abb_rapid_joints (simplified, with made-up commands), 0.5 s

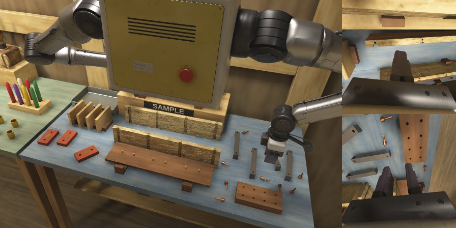R joints 46 78 -122 136 17 -56 -4, 130 -344 188, 1 0 -100, -100 -1 -1, 27. L joints 20 62 -61 121 43 -59 50, 353 271 200, 21 -21 -96, -15 -97 18, 0. Torso joints 632. Base. Camera -639 -188 888, 77 22 -60, 30 -95 2
T_ROB_R: MoveAbsJ [46.3,78.5,-122.0,136.3,17.4,-55.9,-4.1], v10, fine, tool0;
T_ROB_R: g_MoveTo 27.0;
T_ROB_L: MoveAbsJ [20.3,61.7,-60.6,120.6,43.2,-59.0,49.8], v10, fine, tool0;
T_ROB_L: g_MoveTo 0.0;
Set_torso [631.8];
Set_base [0.0,0.0,0.0];

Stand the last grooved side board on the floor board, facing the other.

T_ROB_L: MoveAbsJ [32.6,51.9,-69.1,119.0,51.0,-73.9,20.0], v150, fine, tool0;
T_ROB_L: g_MoveTo 31.0;
Set_base [0.0,0.2,0.0];
